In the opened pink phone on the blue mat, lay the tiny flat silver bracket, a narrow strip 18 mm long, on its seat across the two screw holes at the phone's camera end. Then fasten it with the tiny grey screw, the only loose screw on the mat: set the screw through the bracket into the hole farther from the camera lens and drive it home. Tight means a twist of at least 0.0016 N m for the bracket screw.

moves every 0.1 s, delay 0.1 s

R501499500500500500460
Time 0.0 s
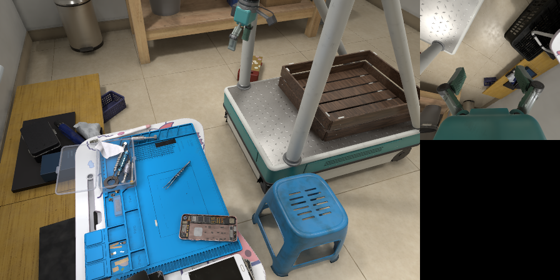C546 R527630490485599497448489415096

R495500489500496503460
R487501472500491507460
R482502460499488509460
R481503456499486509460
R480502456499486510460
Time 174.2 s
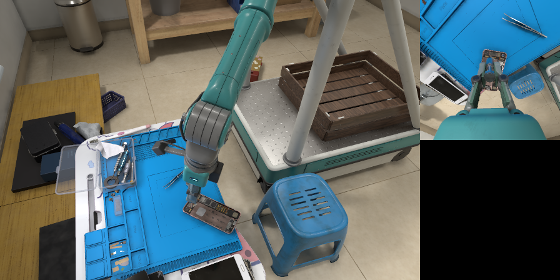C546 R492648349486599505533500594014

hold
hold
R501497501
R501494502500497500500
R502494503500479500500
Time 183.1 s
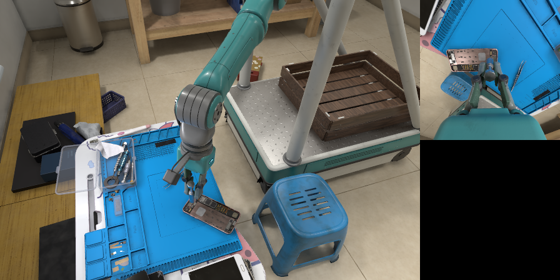C546 R491648352492599486412500547014

hold
R501499501
R502499502
R502499503
R502498504
R502498504
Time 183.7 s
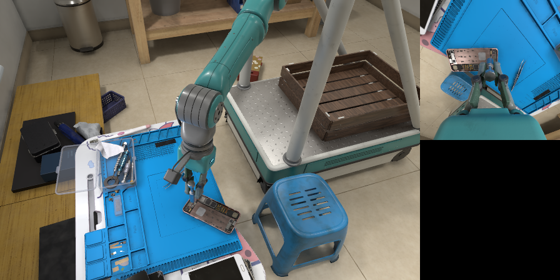C546 R492648352492599486412500547014

R502499503
R501499502
R502498503
hold
R501499502
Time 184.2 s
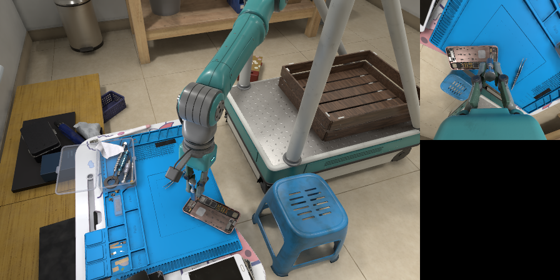C546 R492648354492599486412500547014

R501499502
hold
hold
hold
hold
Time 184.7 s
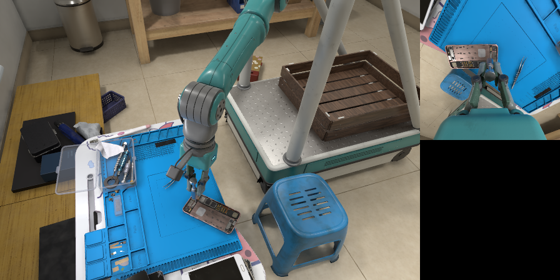C546 R493648354492599486412500547014

R500498501
hold
hold
hold
R500496501
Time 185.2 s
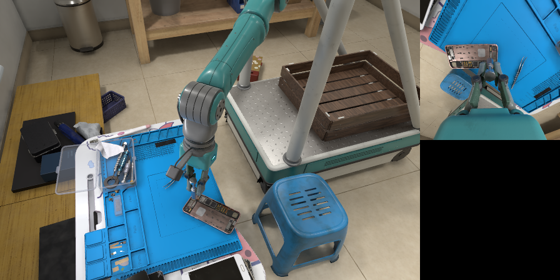C546 R493648354493599486412500547014

R500495500500496500500
R498496500500479500500
R496496499500461500500
R495497498499453500500
R495498497499452500500
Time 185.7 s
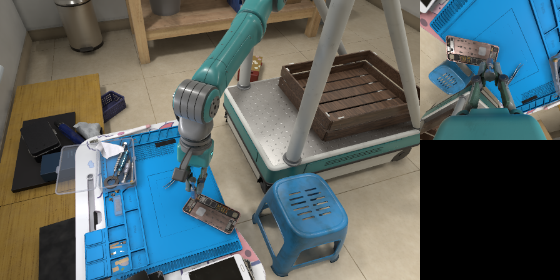C546 R492647354496599485404500527014

R495499497500451500500
R495498497500451500500
R495498496500451500500
R495498496500454500500
R498498498500471500500
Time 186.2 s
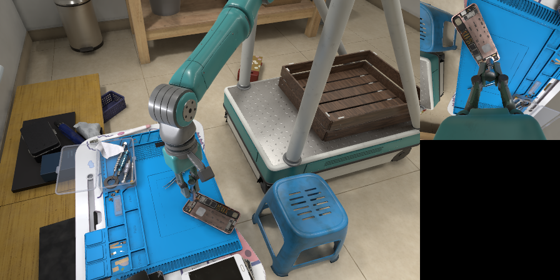C546 R489647352510599487420500440014

R500499500
hold
hold
hold
R501499502500499500500
hold
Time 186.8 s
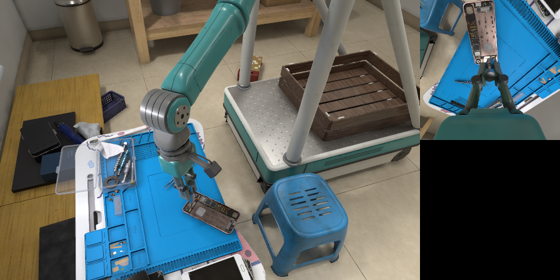C546 R488648351514599491445500416014

R500499501
R500500501
hold
hold
R501500501
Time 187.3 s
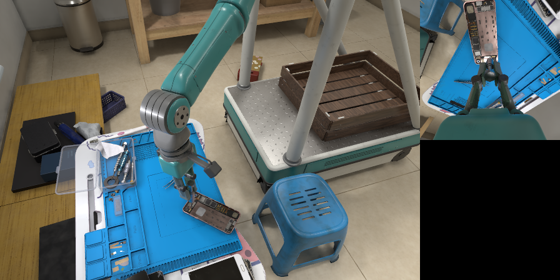C546 R488648351514599491446500416014

R501500501500502500500
R501500501500509500500
R501500502500516500500
R502500502500519501500
R502500502500519501500
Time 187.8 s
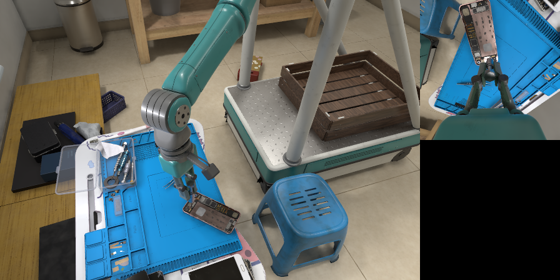C546 R488648351513599490436500423014

R502499502500520500500
R502500502500520500500
R502500502500520500500
R502500501500520500500
R502500501499519500500
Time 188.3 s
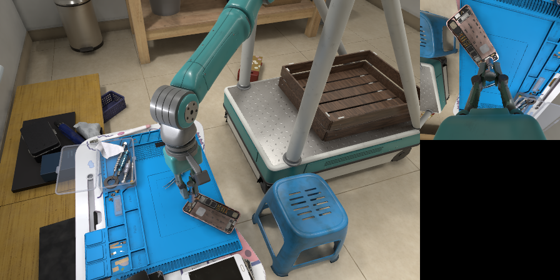C546 R489648352507599486412500452014

R502500501499519500500
R502500502500520499500
R502500501500520499500
R502500501500520500500
R503500501500520500500
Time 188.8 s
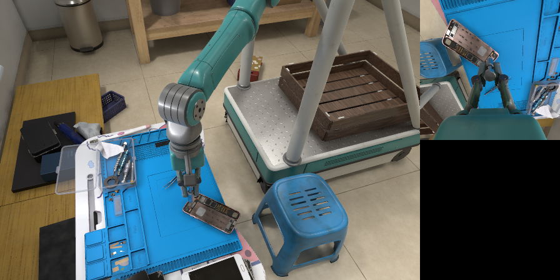C546 R489648352502599484401500486014

R503500501500520500500
R502500501500520500500
R502500500500520500500
R502500500500519500500
R502500500500519500500
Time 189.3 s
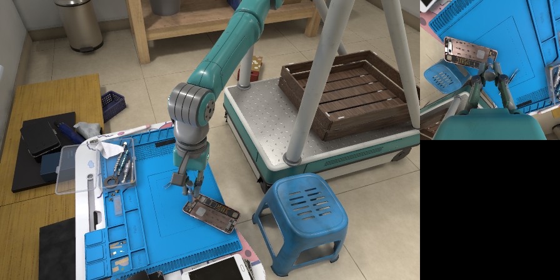C546 R490648352496599485403499523014

R502500501499519499500
R501500501499512499500
R501500501500504500500
hold
hold
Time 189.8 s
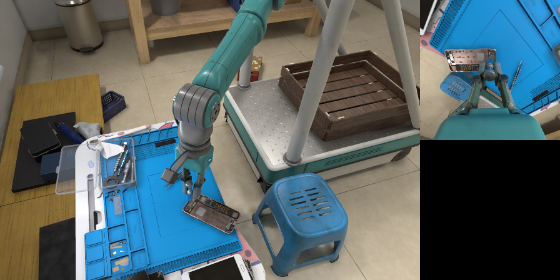C546 R490648352492599486412500547014

R501497500
R501495500500498500500
R499494500500485500500
R498495501500472500500
R498497501500467500500
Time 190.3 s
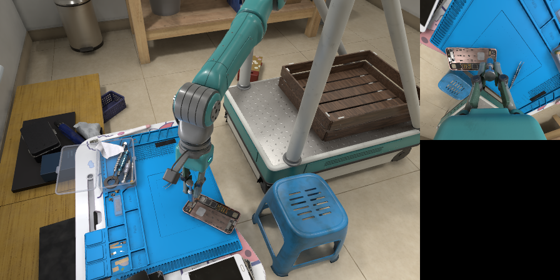C546 R490647352494599486408500538014

R498498501500468500500
R499498501499480500500
hold
R501499501500499500500
hold
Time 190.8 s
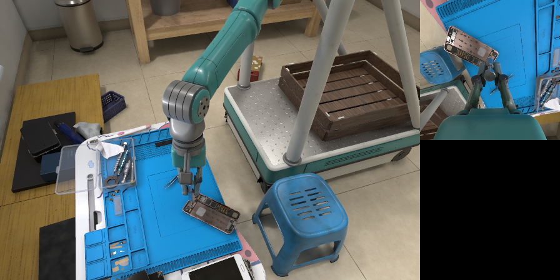C546 R490647352500599484400500496014

hold
R500500501
R500501501499500500500
hold
hold
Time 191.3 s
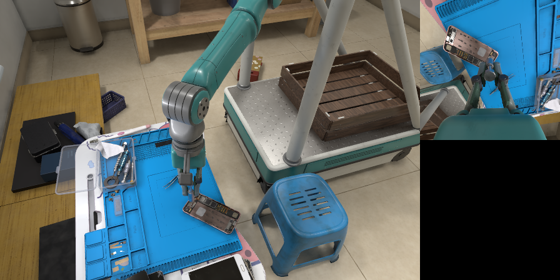C546 R490648352501599484400500496014

hold
R500498500
R500499499
R500500500
hold
R501500501
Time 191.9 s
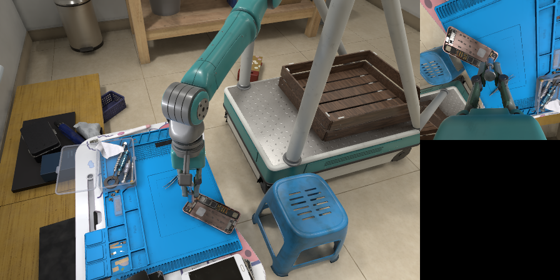C546 R489648352501599483400500496014

hold
hold
R501499501
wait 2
R502499501500508500500
R502499501500516500500
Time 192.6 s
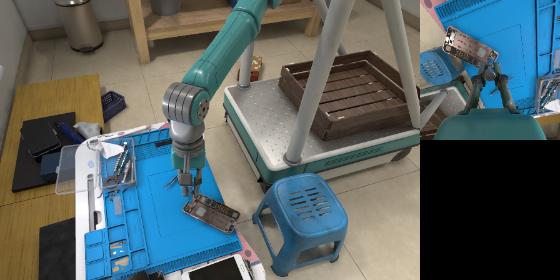C546 R490648352500599483400500498014

R502499500500518500500
R501500500500518500500
R501500501499519500500
R501500501499519500500
R502499501500518500500
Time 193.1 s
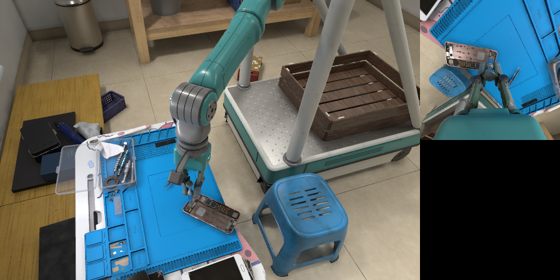C546 R490648352495598483404500528014

R502499500501518500500
R502500500500519500500
R502500500500517500500
R501499501500510500500
hold
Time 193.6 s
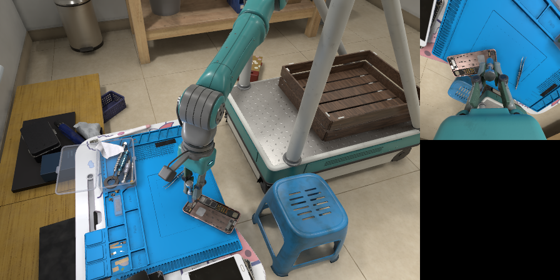C546 R491648352489598486420500560014

hold
R501500501500508500500
R501500501500516500500
R502500501500518500500
R502500500500519500500
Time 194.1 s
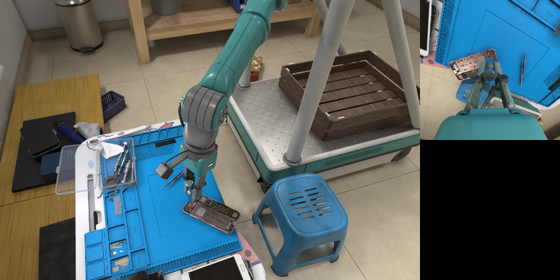C546 R491648352487598488431500572014

R502500500500519500500
R502500500500518500500
R501500500500518500500
R501500499500519500500
R501500499500519500500
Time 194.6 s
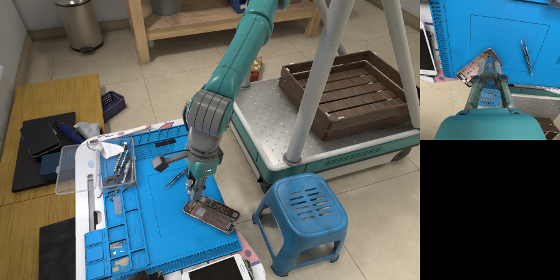C546 R491648351484598493460500591014

R501500500500517500500
R501500500500511500500
R501500501
hold
hold
